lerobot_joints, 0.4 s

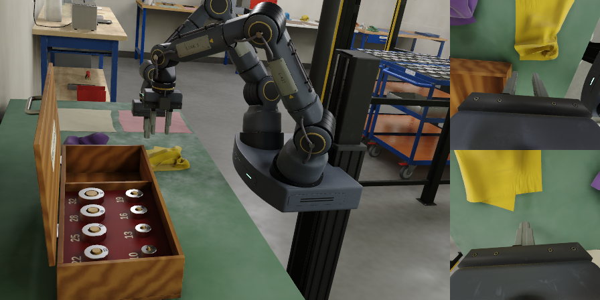R joints -9 34 -16 104 -16 42 -83, 459 -238 34, 0 1 -100, 100 0 0, 0. L joints -29 41 4 87 -22 65 -47, 462 -7 137, 0 0 -100, -100 1 0, 31. Torso joints 515. Base. Camera 723 1292 616, -32 -87 -37, -95 30 12
{"right_j1.pos": -9.2, "right_j2.pos": 34.4, "right_j3.pos": -16.3, "right_j4.pos": 103.9, "right_j5.pos": -15.6, "right_j6.pos": 42.4, "right_j7.pos": -82.5, "right_grip.pos": 0, "left_j1.pos": -28.6, "left_j2.pos": 40.9, "left_j3.pos": 4.5, "left_j4.pos": 86.7, "left_j5.pos": -22.0, "left_j6.pos": 65.3, "left_j7.pos": -46.7, "left_grip.pos": 28, "t1.pos": 514.8, "forward.pos": 0.0, "left.pos": 0.0, "turn_left.pos": 0.0}

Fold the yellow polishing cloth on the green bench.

{"right_j1.pos": -10.6, "right_j2.pos": 34.2, "right_j3.pos": -14.1, "right_j4.pos": 102.3, "right_j5.pos": -13.1, "right_j6.pos": 44.6, "right_j7.pos": -81.1, "right_grip.pos": 14, "left_j1.pos": -28.6, "left_j2.pos": 40.9, "left_j3.pos": 4.5, "left_j4.pos": 86.7, "left_j5.pos": -22.0, "left_j6.pos": 65.3, "left_j7.pos": -46.7, "left_grip.pos": 28, "t1.pos": 514.8, "forward.pos": 0.0, "left.pos": 0.0, "turn_left.pos": 0.0}
